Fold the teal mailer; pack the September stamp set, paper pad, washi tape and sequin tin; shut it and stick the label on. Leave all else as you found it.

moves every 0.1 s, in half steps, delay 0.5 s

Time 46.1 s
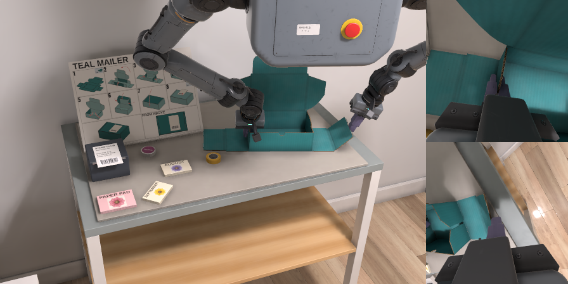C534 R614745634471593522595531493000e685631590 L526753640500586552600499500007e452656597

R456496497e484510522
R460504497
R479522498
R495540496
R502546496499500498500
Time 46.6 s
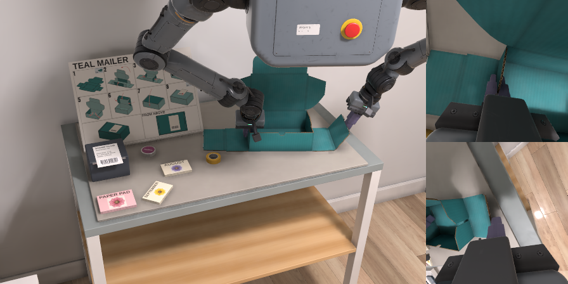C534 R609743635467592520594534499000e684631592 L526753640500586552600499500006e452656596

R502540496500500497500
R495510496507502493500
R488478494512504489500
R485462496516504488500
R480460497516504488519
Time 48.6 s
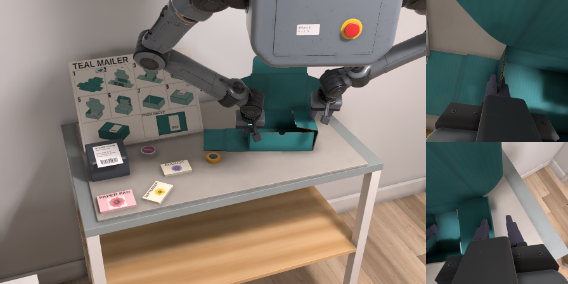C534 R585733635499585553600501499040e666646603 L526753641500585552600500501007e452656597

R494536505e475506513
R500536503e481506508
R503544500e484508505
R503540500e485506506
R503534498e486504505
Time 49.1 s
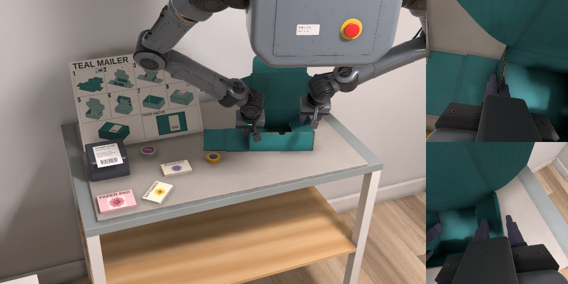C534 R577739636500585553600501500040e658651604 L526753641500585552600500501006e452656597

R514520495e500498503
R521504495498500501474e513492501
R522500496
R510498497
hold
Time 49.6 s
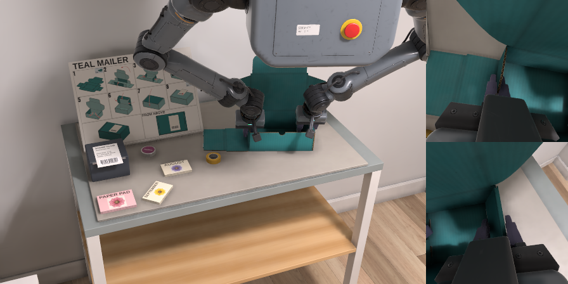C534 R576748637500585553600500500037e653654606 L526753641500586552600500501006e452656597

R508502497500500497500
R508506497
R505512496
R505516496
R505522496
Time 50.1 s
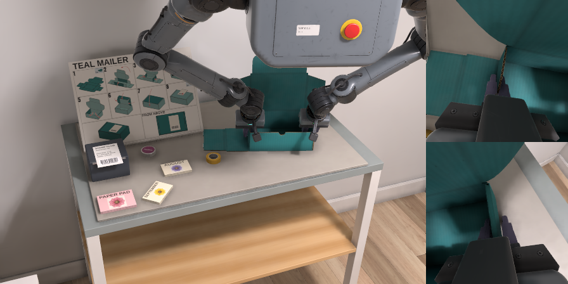C534 R578750637499585553600501500017e654653607 L526753641500586552600499501006e452656597

R505528496
R505532496
hold
R503526498504500499510
R503524498504500499503
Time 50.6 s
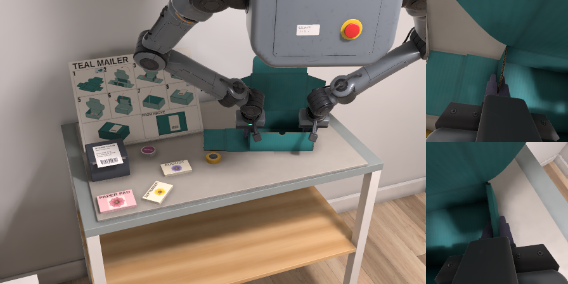C534 R579751637500585553600501500015e653653606 L526753641500586552600500501007e453656597

hold
hold
R503524498
hold
hold
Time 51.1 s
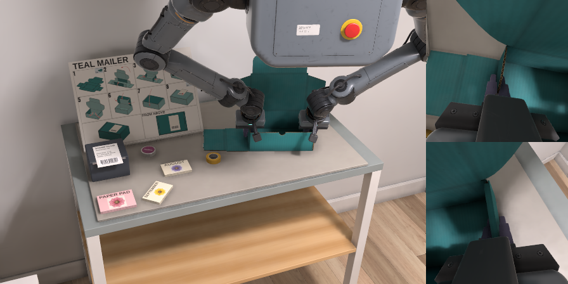C534 R579753637500586552600500500014e653654605 L526753641500586552600500501006e452656597

hold
hold
R504514499506500498491 L499514491498502501523
R504508499 L499508496
L500502497
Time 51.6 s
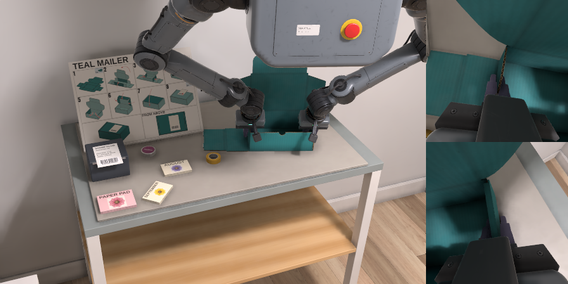C534 R579753637499586550600501500017e654654605 L526753641500586552600500501006e452656597

R502508499507500500500 L502490499
L502458496493502500500e481488491
L501426494487502499500e470492475
L498414494486500501500e474508457
L494418492486500501486
L459450491481500501500
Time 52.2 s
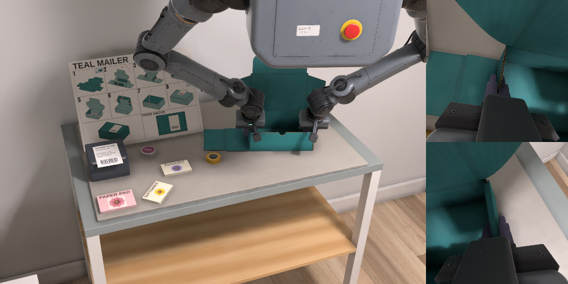C534 R579753637500586551600501500014e654654605 L526753641500586552600500500006e452656597

L413488486474500502470e478512449
L393508481471500501500e469490471
L391512483471500504500e469480488
L395524485469502508500e482480506
L399538490468506513500
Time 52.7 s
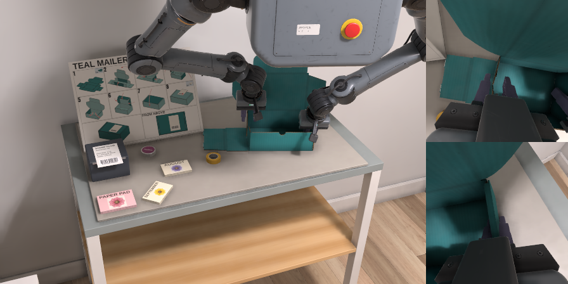C534 R579752637500586551600501500013e654654605 L527735639501590543600499499029e447658588

L410554491470508517500
L425566492475506516500
L456566494484504509500
L485556496
L498534497
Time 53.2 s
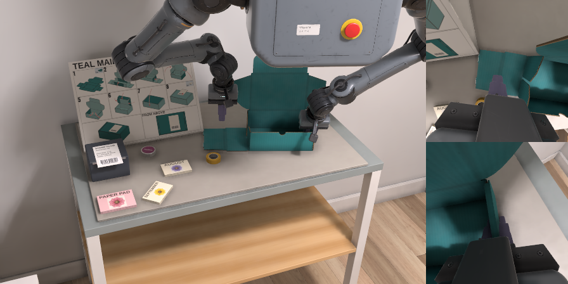C534 R579752637500586551600501500013e654654605 L500736636498598519600502498000e440656581

hold
hold
hold
hold
hold
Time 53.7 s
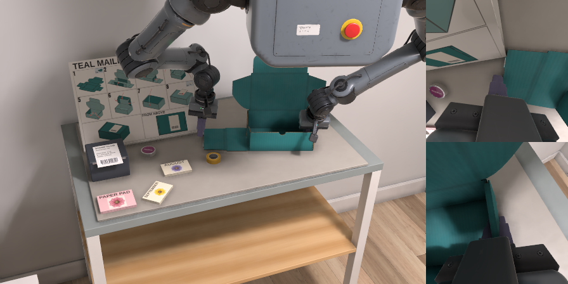C534 R579752637500586551600501500013e654654605 L484752635489599501599511492000e443657584

L500502497
L502502496
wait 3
L500510503
L499516508
L502514506500502500500
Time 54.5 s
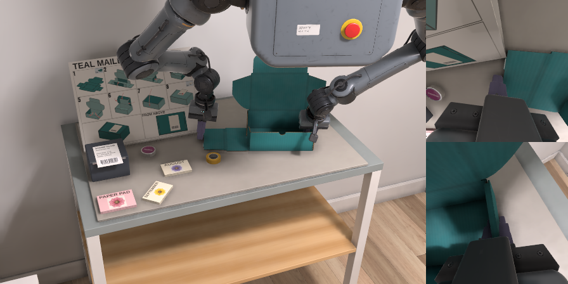C534 R579752637500586551600501500013e654654605 L485753635488599501599512492000e443657584

L506506501
L510502497
L515502497503500500500
L513498498516502498500
L513490498526502496500
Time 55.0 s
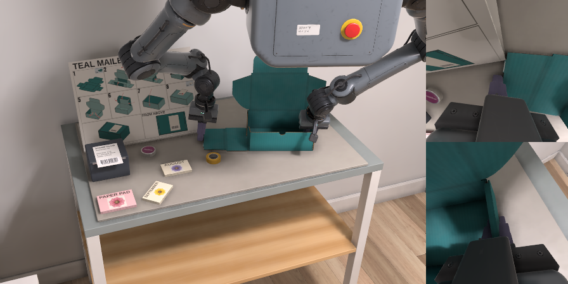C534 R579752637500586551600501500013e654654605 L485755636489599501599512492000e444657585

L513482493527492493500
L515478494521484488500
L516478495512484476500
L519478496505490466500
L520478498502496462500
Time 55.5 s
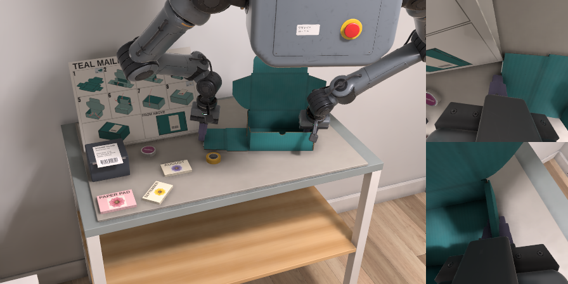C534 R579752637500586551600501500013e654654605 L486755636488599509599513492000e443658583

L525478497501500460500
L528480497501500460500e473474483
L528484497500500463500
L522492496500500476500
L515498497
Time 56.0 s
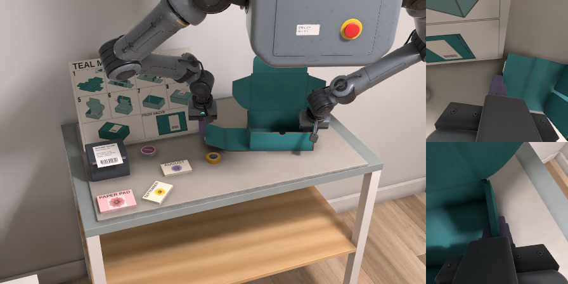C534 R579752637500586551600500500013e654654605 L487749636503598521600495505000e433652573

hold
hold
L516496501499508496500
L526490506501514494500
L539488506
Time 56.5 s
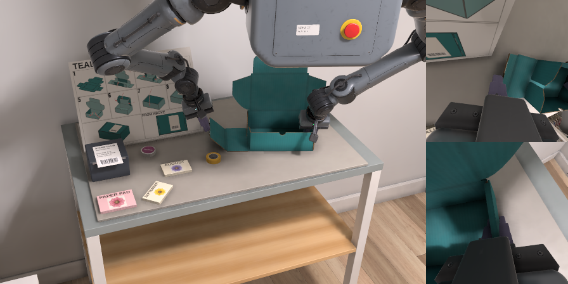C534 R579752637500586551600500500013e654654605 L491745636530593521595469505000e427647569

L544492500500502497500
L546496499
L539504499
L524522500
L507538500
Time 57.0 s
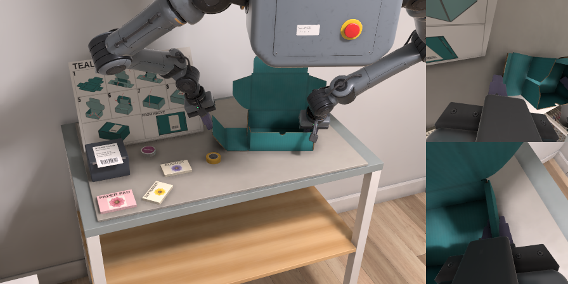C534 R579752637500586551600500499013e654654605 L494743636533592519594467499000e427647570

L499546498500500503500
L499542496501500504500
L506510495506498505500
L512478496511496509500
L516462498517496513500
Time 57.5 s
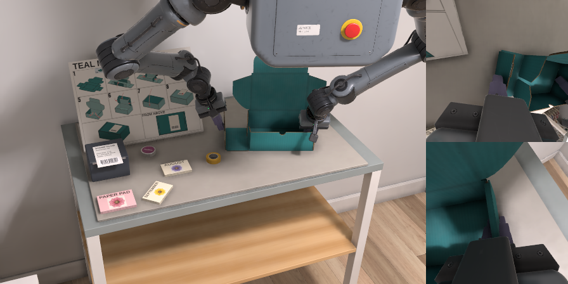C534 R579752637500586551600500499013e654654605 L503746637534592519594466499000e431651572

L523460498517496513519
L528462497517496513500
L530464498518496514536e502502496
L532466497520498518500
L533466498521498519500
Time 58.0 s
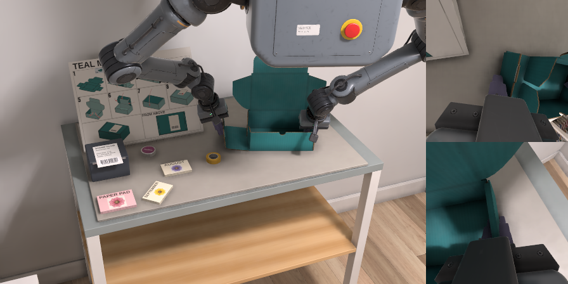C534 R579752637500586551600500499013e654654605 L503748636527593526596472499000e433654571

L538472497521498519500
L536478496520498520504e520508545
L535490494512500513500
L534500495
L535504497
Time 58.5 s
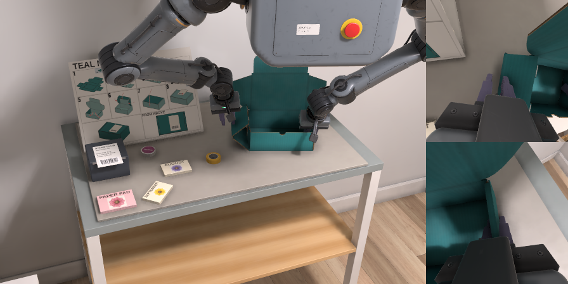C534 R579752637500586551600500499013e654654605 L510738636511590543599488498030e433654569

L535508497
L532516499
L528524502
L530532503
L520534503500500503497
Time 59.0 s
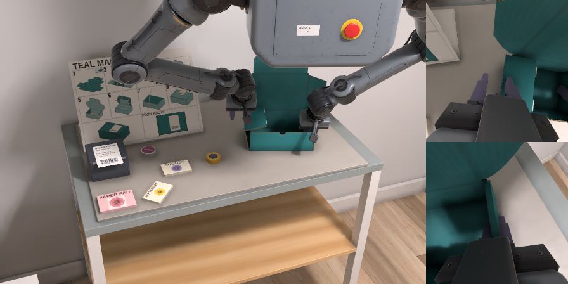C534 R579752637500586551600500499013e654654605 L519734636502584554600499499039e438656576

L511534505
L508534504
L500538503
L500542503e515506504
L498538501e514506505
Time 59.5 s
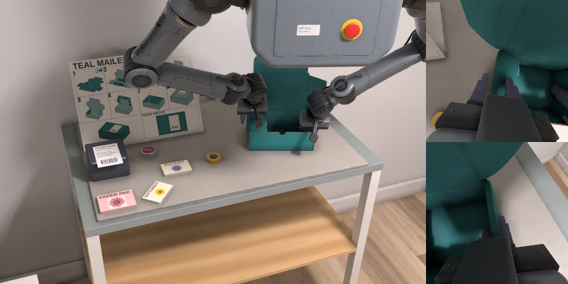C534 R579752637500586551600500499013e654654605 L527737636502585553600499498040e445661580

L497534500e511506502
L488520497
L479504498500500500474
L479500498
L484500499
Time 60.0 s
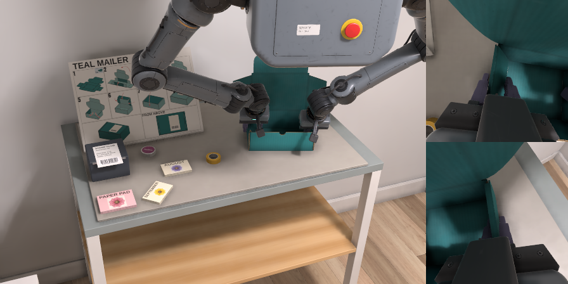C534 R579752637500586551600500499013e654654605 L529747638501585553600500498037e451664581

hold
hold
L490506503
L493512500
L493516500
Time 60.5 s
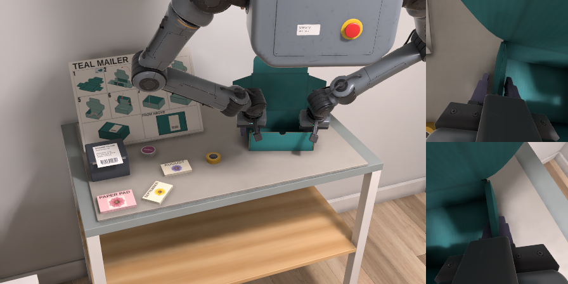C534 R579752637500586551600500500013e654654605 L527750638501585553600500498037e451664580

L494524499
L494530499
L497532500
L497528500503502500507
R502508499504500499510 L497524500503502500510
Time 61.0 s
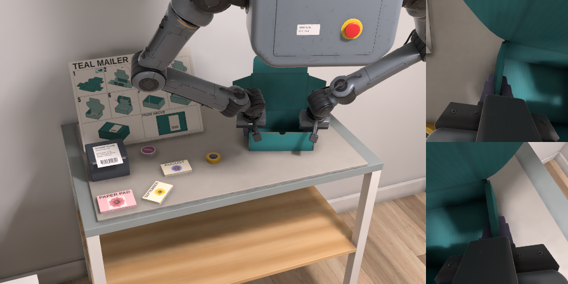C534 R579752637500586551600500500013e654654605 L527751638502585553600499499015e450664580

R502508499504500499506 L497524500503502500503
hold
hold
hold
hold
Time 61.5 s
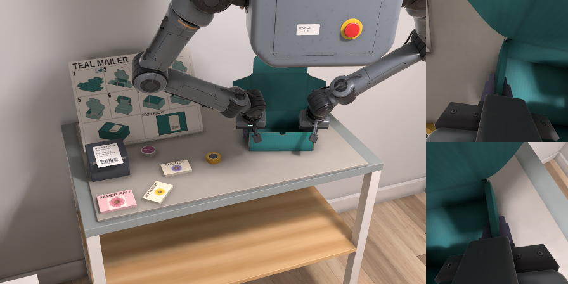C534 R579752637500586551600500500013e654654605 L527752638500585552600500499014e452665580

hold
hold
L495524504
hold
hold
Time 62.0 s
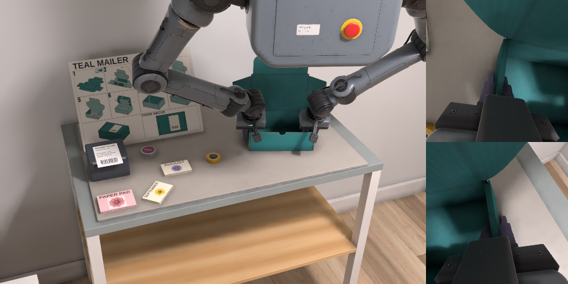C534 R579752637500586551600501500019e654654605 L527753637501586550600500499017e451665579

hold
R502506499504500499516 L497514502508500501518
R502500499 L497506502
R501496502504502499500 L500498503
R501488502 L501486502
R500454500 L501444502e481480511
R498418501 L501402502e463472507
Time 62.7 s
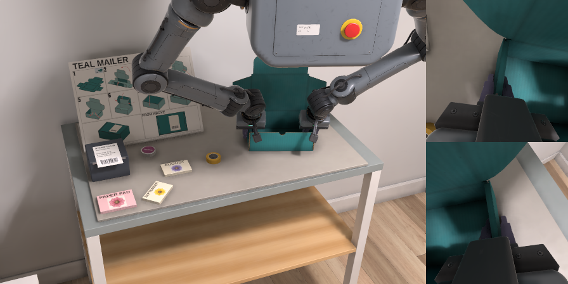C534 R579752637500586551600501500019e654654605 L527753637501586550600500498017e451665579

R501404504503496500500 L490392493500502500500e454470491
R507408503501490502500 L476404473496504501506
R517426507502472503500 L451440446492506503500
R530450508505452504506e562404527 L429478423490510503505
R535468511506444505500 L422498413488512501500
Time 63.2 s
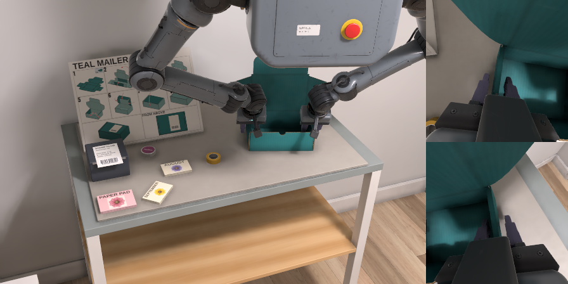C534 R579745637500585553600500499035e656652605 L527744637501585553600500498035e449663580

R537482510507442507500 L421502411488512504505
R536488506507442507500 L421504411488510504500e437422461
R536488506507444507505 L423504410487510502504
R535488507506444508500 L419504413487512502500
R538488505505442506500 L421506409487512502505
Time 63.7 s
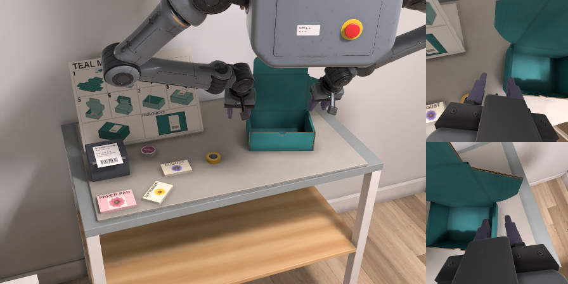C534 R584725638484583553597502525035e671639605 L515727624503588547600501492046e434654570

R540488503505442506500e524456482 L424504412487512502500
R540488503506444508509e518466484 L421504411488512504505
R540488503506444508500e512476489 L419504413488510504500
R540490501506442505500 L421504409487512502504
R541488502506442505500 L422504413487512502500
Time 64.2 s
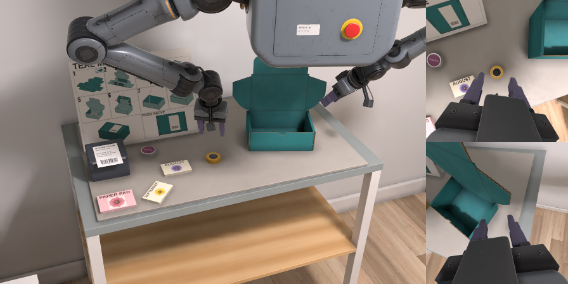C534 R594721640452578541569505572046e685621598 L492728600505593536598502481060e417633558

R538488502505446506500e493494515 L421504411487510502506
R523494501502468503500e496500508 L421506411487510502500
R504498499501490502500 L425510416488512504500
L447524444492508503500
L478536476496504501500
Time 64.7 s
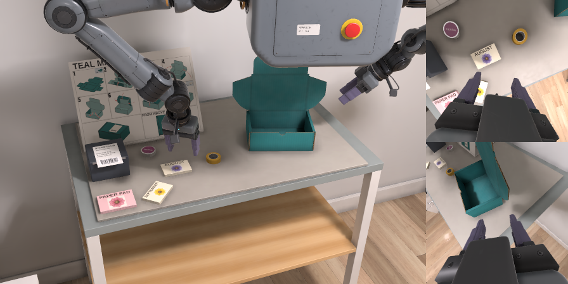C534 R605718641433573513521502598055e690612594 L471728575506597523595501470069e409609551

L495528494
hold
hold
hold
hold
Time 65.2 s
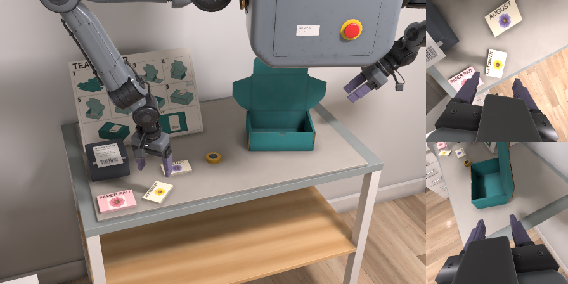C534 R609716641429571501501500600055e689611596 L453732556505599514592500462075e408597550

hold
R500502500 L498500501
R500502503
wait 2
L500500500
hold
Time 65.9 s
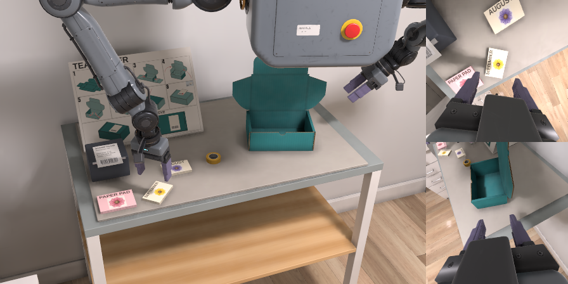C534 R609716641429571501501500600055e689611596 L452735555505599513592500461075e408600550

L501508512
L504520529
R500500500 L506536533
L506552518
L502560503
L500562500
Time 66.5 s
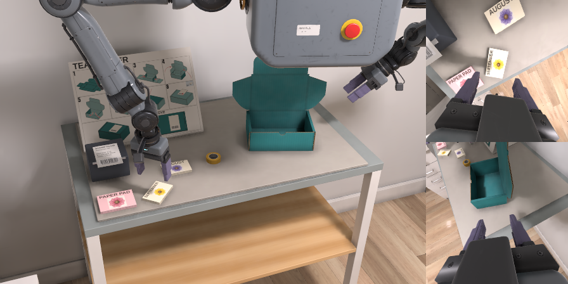C534 R609716641429571501501500600055e689611596 L452735555505599513592500461075e408600550

L500554500
L500542500
L499526498
hold
hold
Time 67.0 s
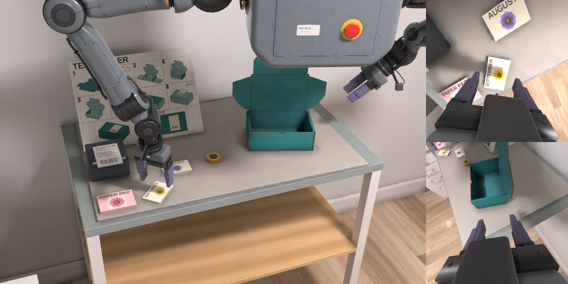C534 R609716641429571501501500600055e689611596 L453746561505599513592500461075e409611550

L500500500500500500460
L500500500500500500460
L500500500500500500460
hold
L500500500500500500460
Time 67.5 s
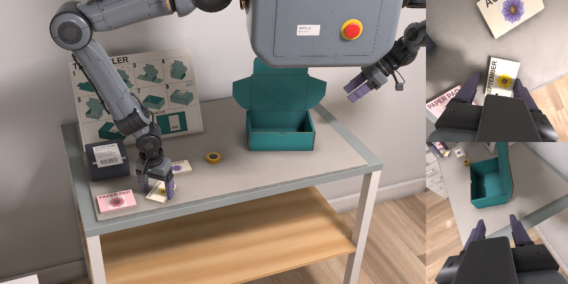C534 R609716641429571501501500600055e689611596 L453756561505599513592500461075e411619549

L500500500500500500490
L500496500500500500490
L500476500500500500490
L500454500
L498444501
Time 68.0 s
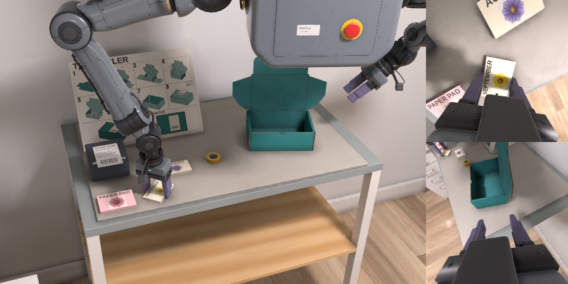C534 R609716641429571501501500600055e689611596 L453756561505599513592500461057e411619549

L498448501
L500470500
hold
L502500499
hold
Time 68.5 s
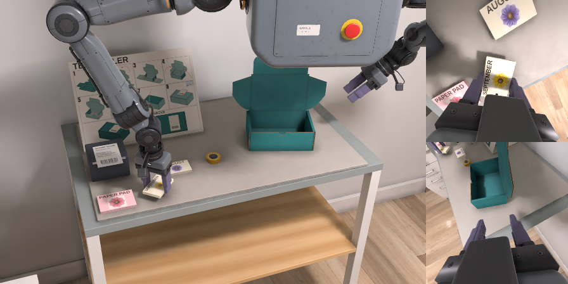C534 R609716641429571501501500600055e689611596 L453749561505599513592500461057e410615549

L500492500
L505452504
L515414511500498500500
L546430533500494500500
L580468556500492500500
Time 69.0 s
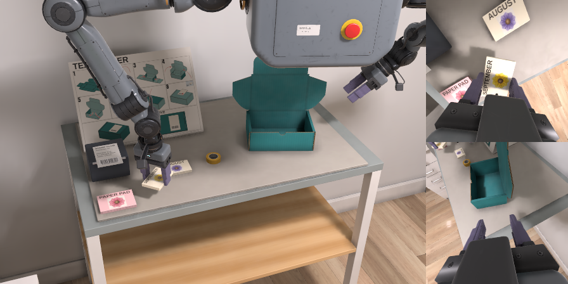C534 R609716641429571501501500600055e689611596 L453743561505599513592500461057e409608550

L598492567500492500500
L596498568500490500500
L595498567500490500500
L597500566500490500500e531608542
L597502566500490500500
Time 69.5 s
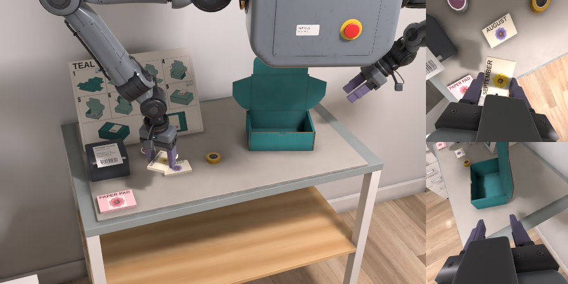C534 R609716641429571501501500600055e689611596 L460730565505599513593500464057e408599550

L596500568500490500500
L595500567500490500500
L595500567498490501500e599618589
L596502564498490501500e611590609
L597502566498490501500e612548631
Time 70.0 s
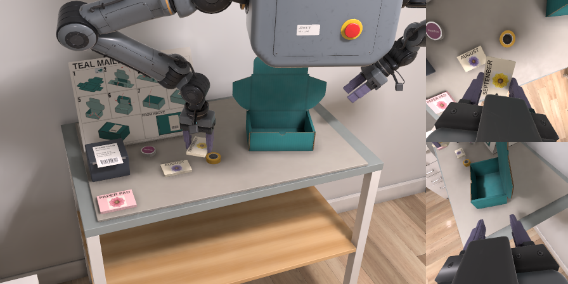C534 R609716641429571501501500600055e689611596 L487729584504599514596500473057e412622556

L596500564498490501500e609512641
L594500565498490501500e606484636
L594500565498490501500e605466624
L594500565500490500500e604464600
L596500564500490500500e601480565
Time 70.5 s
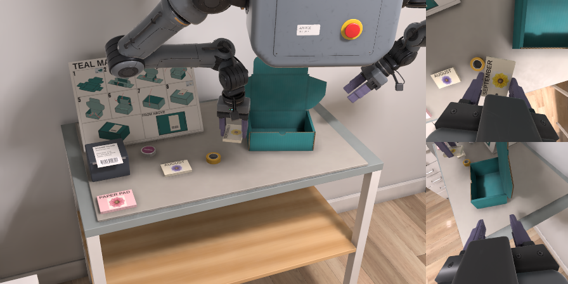C534 R609716641429571501501500600055e689611596 L514729602503599514598499482057e435653579

L596502564499490498500e600494539
L595510562499490498500
L584524558502492499500
L554560537502494499500
L523592515
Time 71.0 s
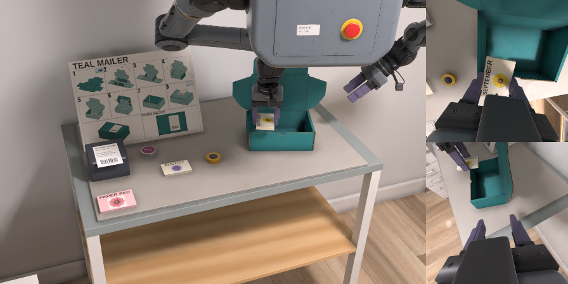C534 R609716641429571501501500600055e689611596 L541729620501599514600500491057e465649613

L503582500e511520485
L497554500
L498538501
L498536497
L498530497
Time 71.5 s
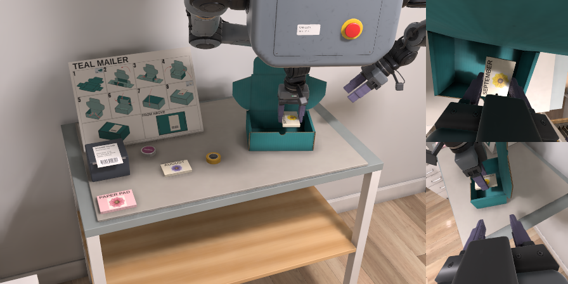C534 R609716641429571501501500600055e689611596 L561739634500599513600500499057e489650618

L500520500
L500510500
L499504498500500500511
hold
hold
